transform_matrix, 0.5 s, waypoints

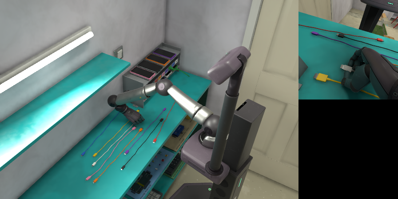R 577 42 795, 7 -43 -90, -99 -16 -1, 7, tips 19 30 106, 18 61 107, 6 43 75, -10 40 66, -22 39 60. Base. Camera -435 1054 2165, 52 -57 -64, -73 -68 1
matrix: 0.138 -0.988 0.075 0.577 -0.887 -0.157 -0.433 0.042 0.440 -0.007 -0.898 0.795; gripper: 0.007; thumb: 0.019 0.030 0.106; index: 0.018 0.061 0.107; middle: 0.006 0.043 0.075; ring: -0.010 0.040 0.066; little: -0.022 0.039 0.060
base: 0.000 0.000 0.000

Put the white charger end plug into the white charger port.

matrix: 0.140 -0.988 0.072 0.576 -0.888 -0.157 -0.433 0.042 0.439 -0.003 -0.898 0.791; gripper: 0.002; thumb: 0.018 0.034 0.105; index: 0.019 0.055 0.106; middle: 0.006 0.043 0.073; ring: -0.010 0.040 0.065; little: -0.021 0.039 0.059
